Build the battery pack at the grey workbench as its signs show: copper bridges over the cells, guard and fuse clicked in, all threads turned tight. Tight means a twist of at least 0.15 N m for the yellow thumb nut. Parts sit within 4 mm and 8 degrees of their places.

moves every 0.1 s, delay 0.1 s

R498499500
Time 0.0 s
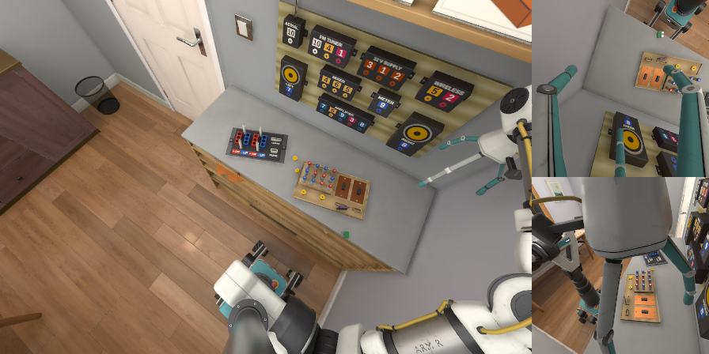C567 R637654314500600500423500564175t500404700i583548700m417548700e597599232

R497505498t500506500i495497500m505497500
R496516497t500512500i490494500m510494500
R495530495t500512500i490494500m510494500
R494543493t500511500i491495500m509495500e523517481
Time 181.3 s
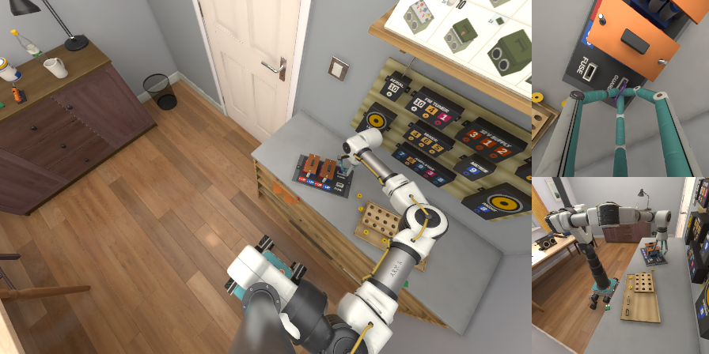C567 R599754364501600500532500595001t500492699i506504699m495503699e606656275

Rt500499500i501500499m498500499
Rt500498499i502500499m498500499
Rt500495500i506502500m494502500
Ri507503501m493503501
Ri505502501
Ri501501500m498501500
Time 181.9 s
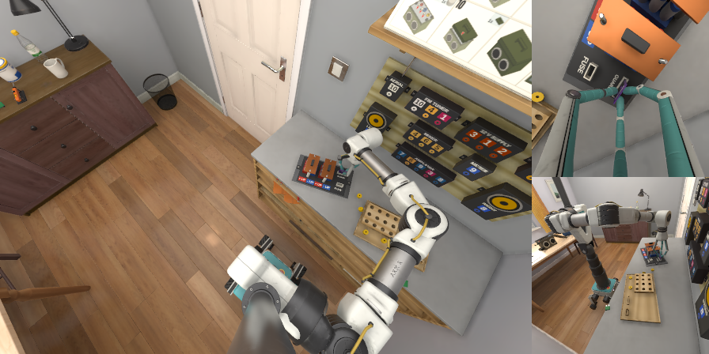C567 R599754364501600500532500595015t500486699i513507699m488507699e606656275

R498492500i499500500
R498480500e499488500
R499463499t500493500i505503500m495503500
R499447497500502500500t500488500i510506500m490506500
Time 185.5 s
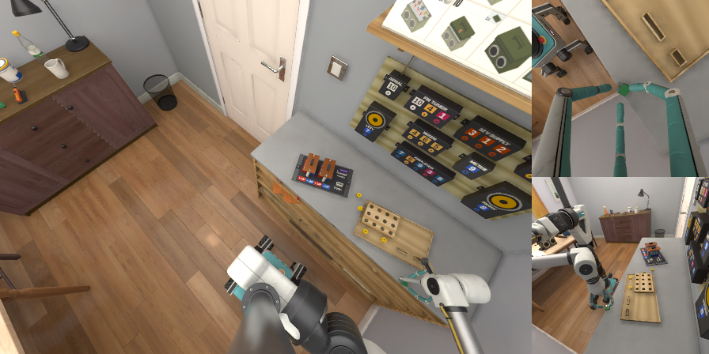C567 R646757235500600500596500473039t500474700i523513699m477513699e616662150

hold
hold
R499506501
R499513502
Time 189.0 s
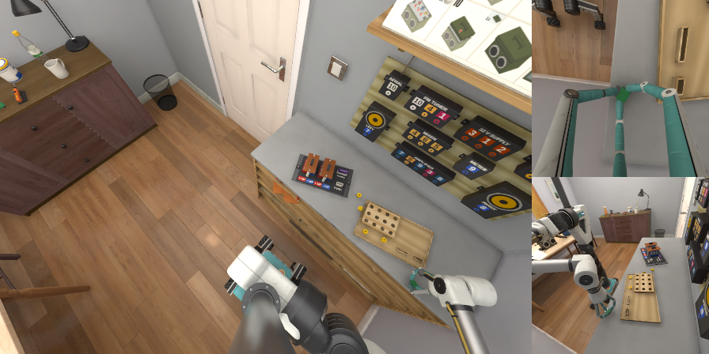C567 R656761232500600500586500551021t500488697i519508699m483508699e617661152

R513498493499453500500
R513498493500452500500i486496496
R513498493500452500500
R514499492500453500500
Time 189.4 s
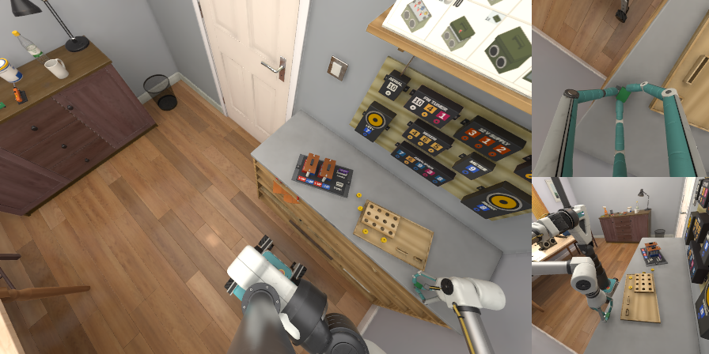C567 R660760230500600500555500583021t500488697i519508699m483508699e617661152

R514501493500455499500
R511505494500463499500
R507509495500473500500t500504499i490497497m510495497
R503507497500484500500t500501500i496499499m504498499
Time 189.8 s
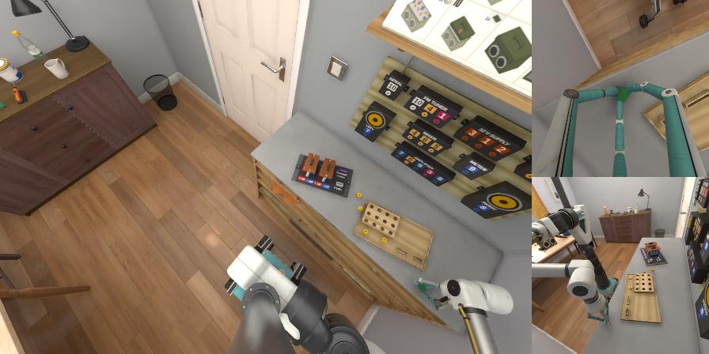C567 R665762228500600500506500600021t500488697i519508699m483508699e618661153

Rt500499500i501500500m500501500
Rt500499500i501501500m499501500
Rt500498500i501501500m499501500
Rt500497500i502502500m498501500
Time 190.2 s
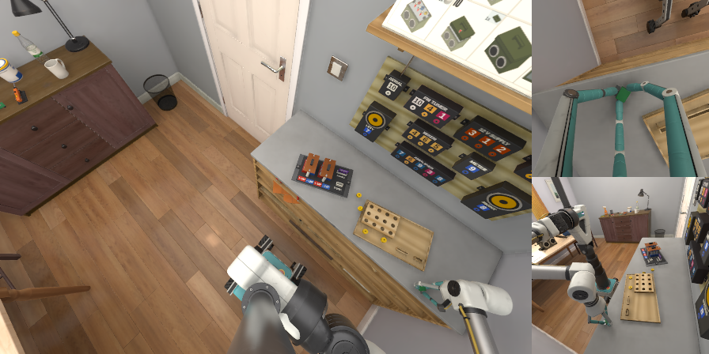C567 R665763227500600500496500600025t500487697i520509699m481508699e618661153

Rt500492500i504503500m496503500
Rt500491501i504503500m497504500
Rt500492501i501502500m498503500
Rt500496501
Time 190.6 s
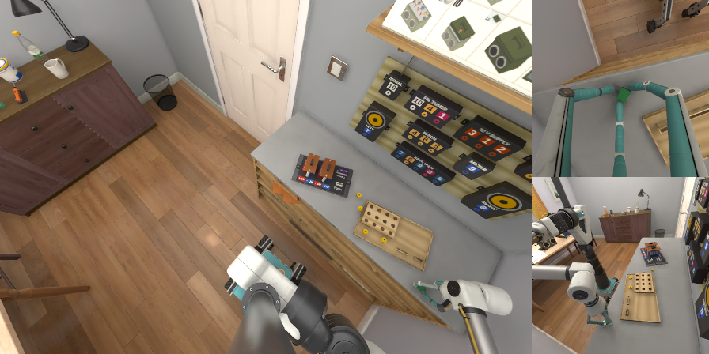C567 R665763227500600500496500600036t500479698i524512699m478511699e618661153

Rt500498501
Rt500499501i499500501m500501500
hold
R499499500
Ri500501500
hold
Ri499501500
Ri499501500
R498496500
R498494500499500499500
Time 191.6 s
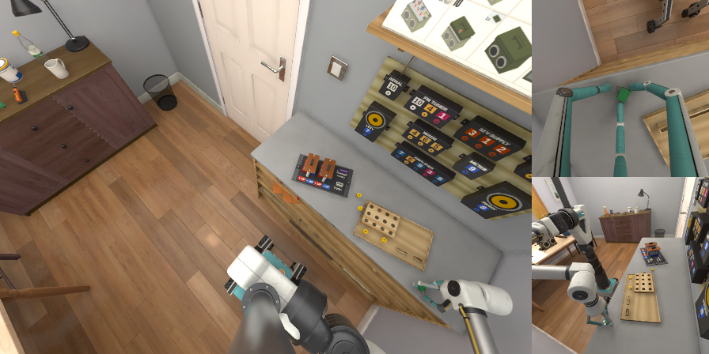C567 R666763227500600500496500600040t500474700i523513699m478513699e618661153

R498492502492500499500
R499492504485500499500e519491529
R499492506478500499500e525489544
R499492507475500499500e527488552
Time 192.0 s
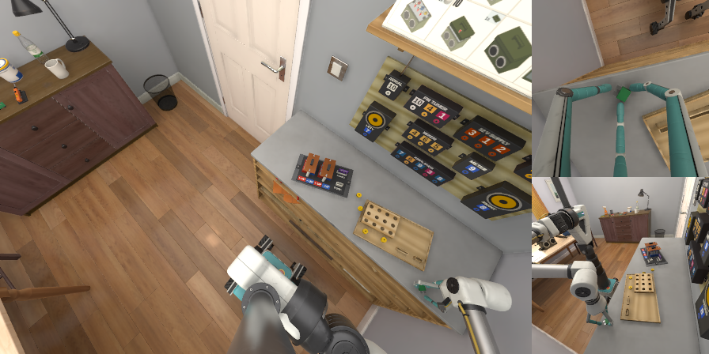C567 R665762228500600491496509600040t500474700i523514699m478513699e622660160

R498492506474500499500e526489556
R498493505474500499500e524491560
R499493506474500498500
R499493507474500498500
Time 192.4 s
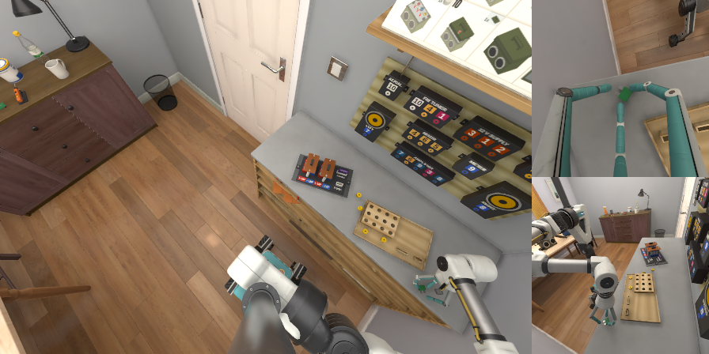C567 R665760227501593464496536593040t500474700i523514699m478513699e630657178

R498494508475500498500
R498494508475500499500
R498496508475500499500
R498497509476500499500
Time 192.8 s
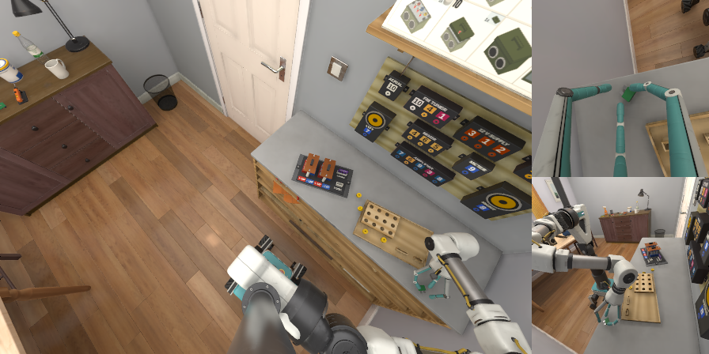C567 R666758228502580440497560580040t500474700i523514699m478513699e634657197

R498498507482500499500
hold
R498498501
hold
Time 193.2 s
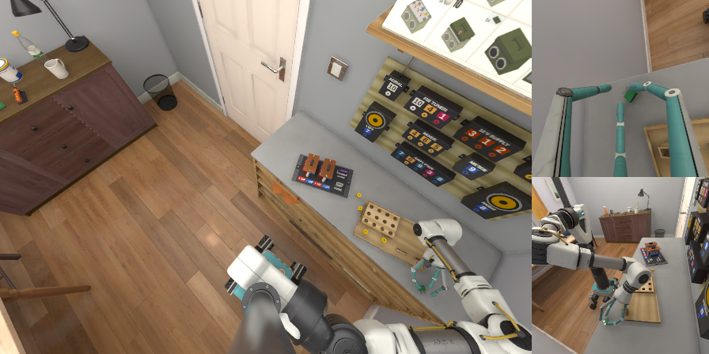C567 R666757228503567426497574567040t500474700i523514699m478513699e635659208

hold
hold
R498506500500499500500
R497513499500498500500e500505507
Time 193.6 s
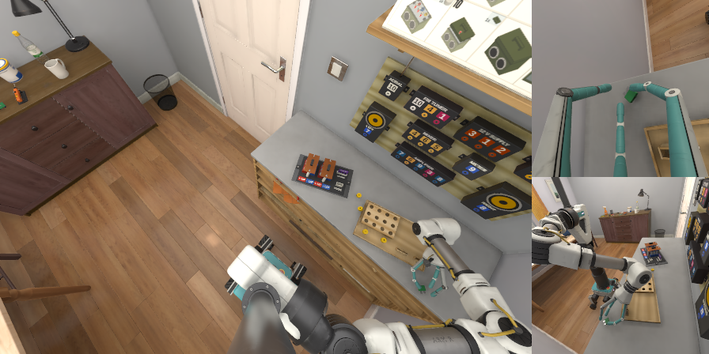C567 R666757228503567426497574567040t500474700i523514699m478513699e635659209

R498517499
R498515499
R498510500
hold
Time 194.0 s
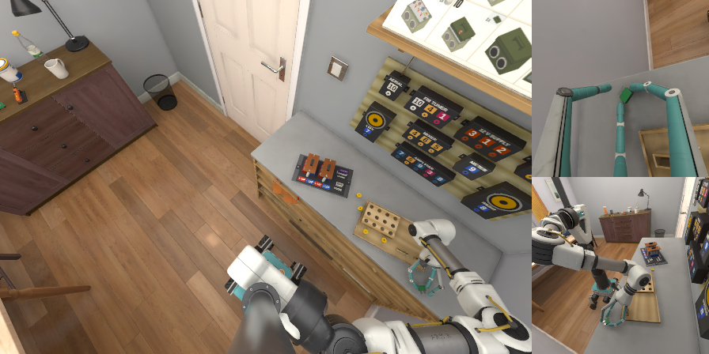C567 R665761228504567426496574567039t500474700i523514699m478513699e634660210

hold
R499501499t500503500i498500501m502500501
Rt500508500i493498501m507498501
R499500499t500512500i490496500m510496500
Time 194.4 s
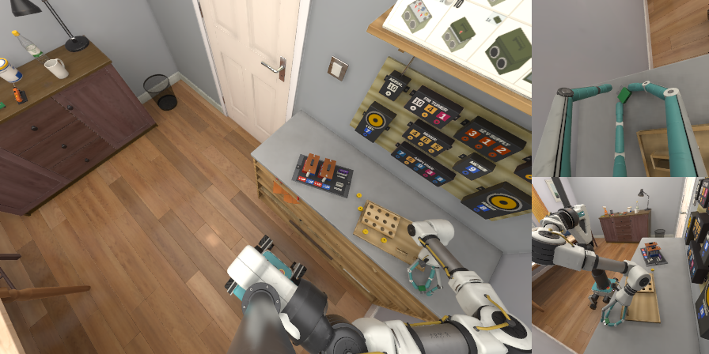C567 R665762228504567426496574567035t500476700i521510699m478510699e635661211

Rt500503499i496499499m504500499
Rt500502498i492498497m508498497
Rt500505497i487495495m513495495
Ri486494495m514495495
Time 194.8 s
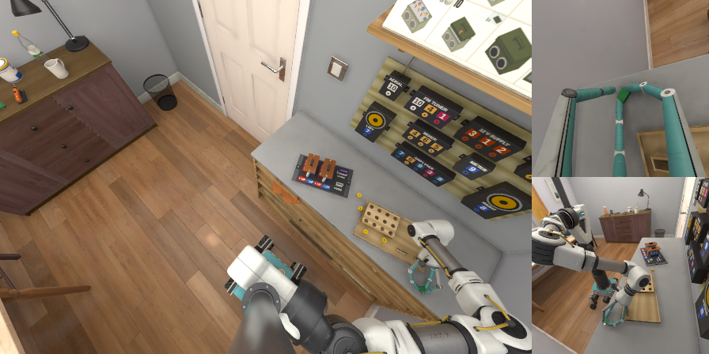C567 R665763228504567426496574567023t500485697i518507699m482507699e635661211

Rt500504499
hold
hold
hold
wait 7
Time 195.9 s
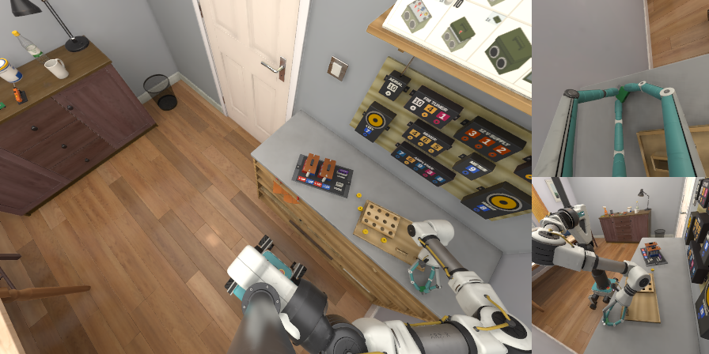C567 R665762228504567426496574567019t500489696i518505698m482506698e634661211

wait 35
R499494500
R499487500
R499477500
R498470500501500499500
R498468499504501497500
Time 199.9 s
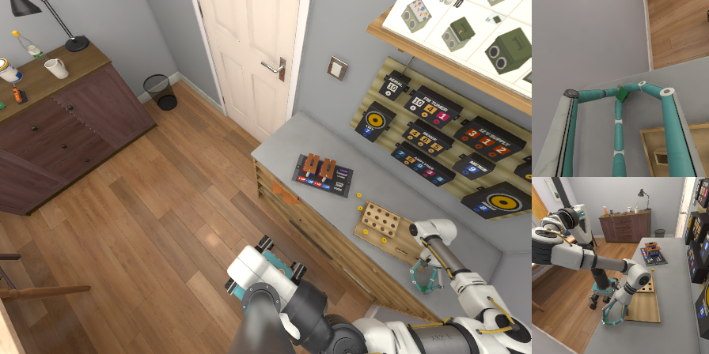C567 R665757228504567426496574567019t500489696i518505698m482506698e634658208

R498470499509502495500
R498474501516503493500
R498477505521504491500
R498481508524505490500e493491448
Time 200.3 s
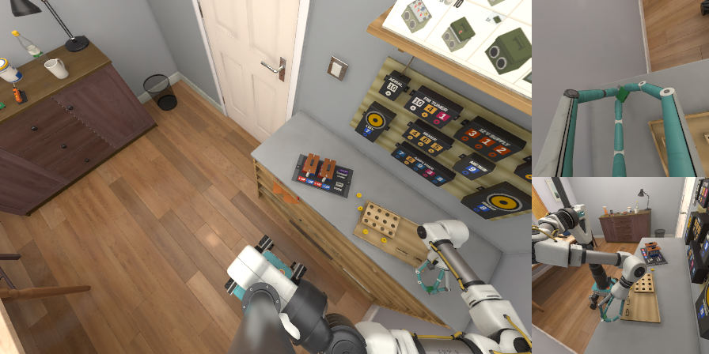C567 R665750229507577436503564577019t500489696i518505698m482506698e634654196

R498484511526506490500e491494447
R498487512527506490500
R497490513527507491500
R498492514527507491500
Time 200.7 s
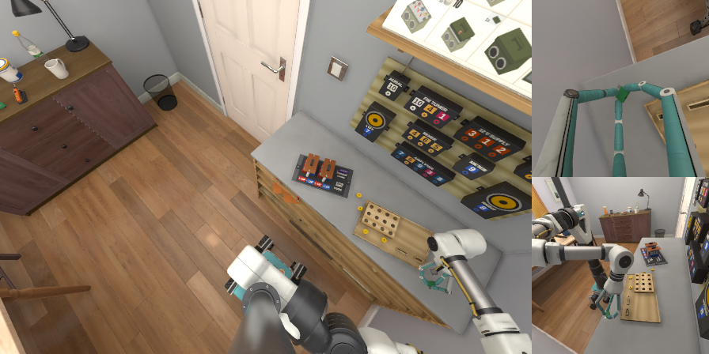C567 R666747234512589456512542590019t500489696i518505698m482506698e632653184

R498494515527507491500
R498496514528507492500
R498497514528507493500
R498498514528507494500
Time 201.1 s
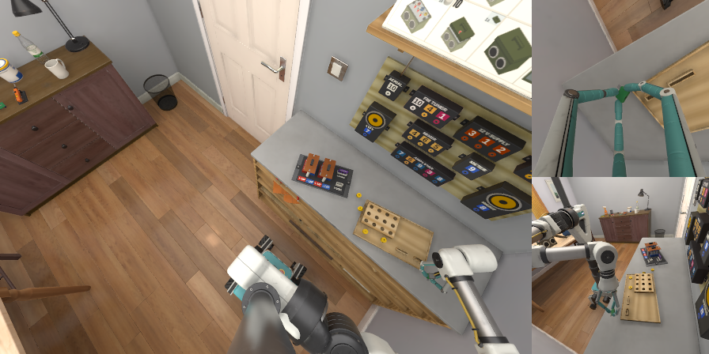C567 R666746241520597486524509597019t500489696i518505698m482506698e625656165

R498499514528507494500
R498500514528507495500
R498501513529507495500
R498503513529507496500
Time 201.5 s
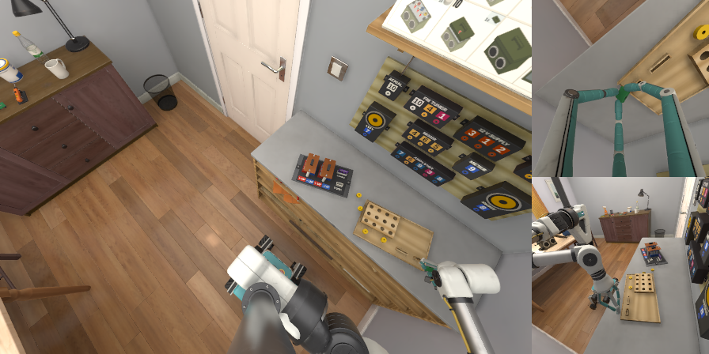C567 R667747248525596514531478593019t500489696i518505698m482506698e617661153

R498506513529506497500
R498509512529506497500
R498512510529506498500
R498515507527505498500
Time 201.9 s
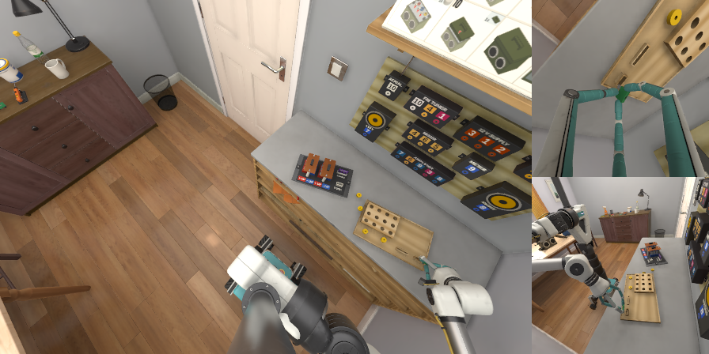C567 R667749253530588537535454581019t500489696i518505698m482506698e611663145

R498516503524504499500e482501481
R497513501517502499500
R497507500510501500500
hold
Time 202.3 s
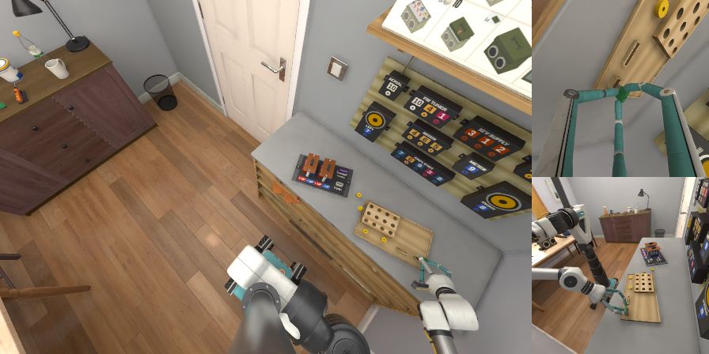C567 R667753256533576556538435566019t500489696i518505698m482506698e605665138

hold
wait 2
R498499500
hold
R500501500498500503500
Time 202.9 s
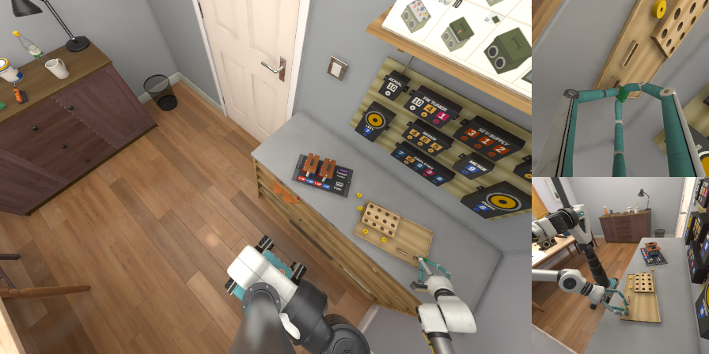C567 R667753256533575557538434565019t500489696i518505698m482506698e605665138

R499503501497500506500
R499505501497500506500
R497507502
R497508500
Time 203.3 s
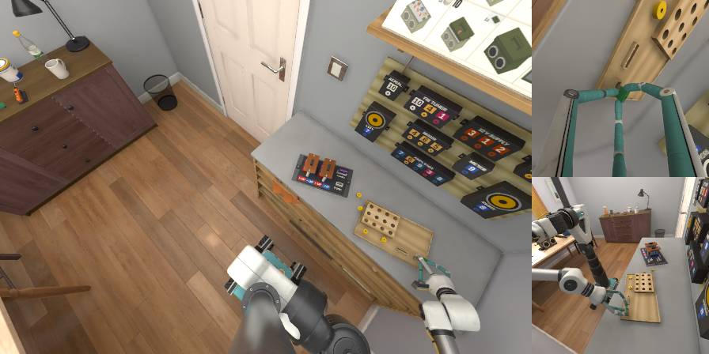C567 R667755256529578555542438566019t500489696i518505698m482506698e607664140

R498507500
R499505500
R499503501
R499502501
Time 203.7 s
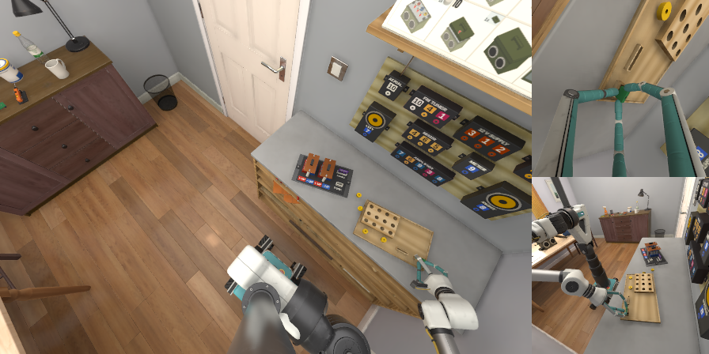C567 R667757256528578555542438566019t500489696i518505698m482506698e607664141

R499501501
R499501500m513497497
hold
R498501499
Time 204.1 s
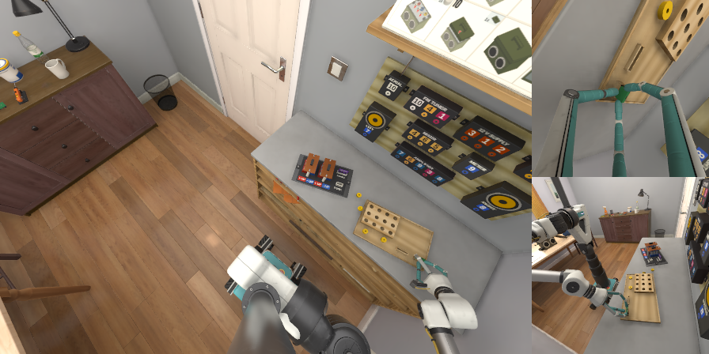C567 R667758256528578555542438566019t500489696i518505698m482506698e608664141

hold
hold
hold
R498499500
R498497500
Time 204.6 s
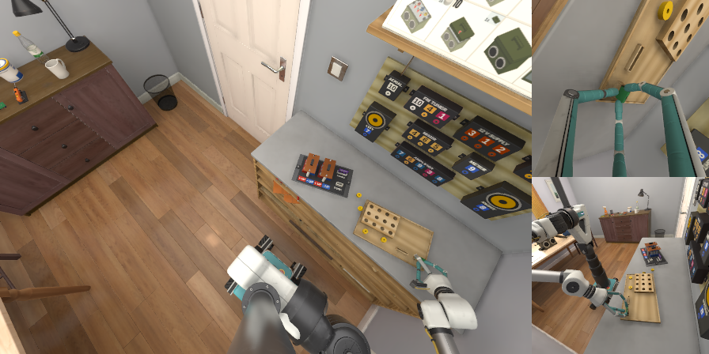C567 R667758256529578555542438566019t500489696i518505698m482506698e608664141

R498495500
R498493500
R499492500m513497496
R499492500
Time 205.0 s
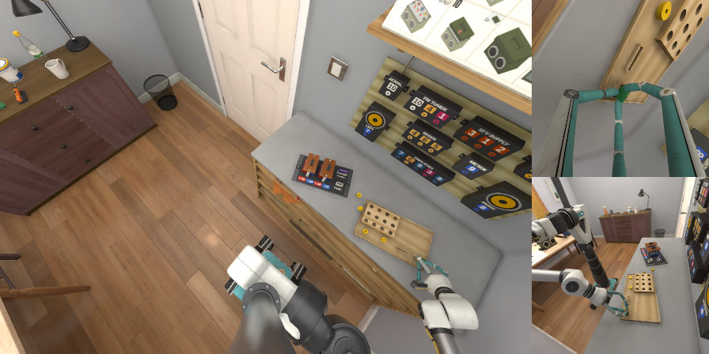C567 R667756256528579555542438566019t500489696i518505698m482505698e607664141

R499494500
hold
hold
hold
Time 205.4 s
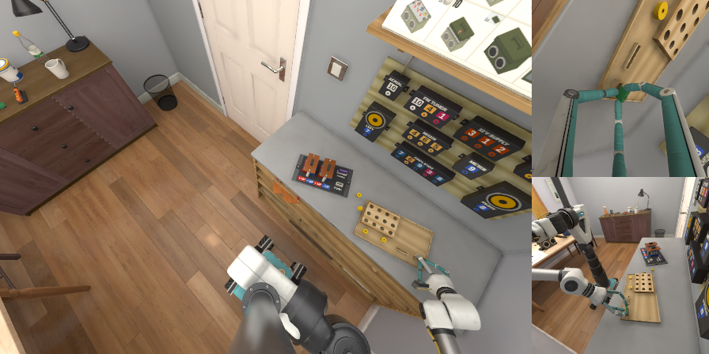C567 R667755256528578555542438566019t500489696i518504698m482505698e607664140

hold
R500501499507499496500
R500504498512498493500
R498507497511498493500e492502492
R495507498507498496500
R496507500
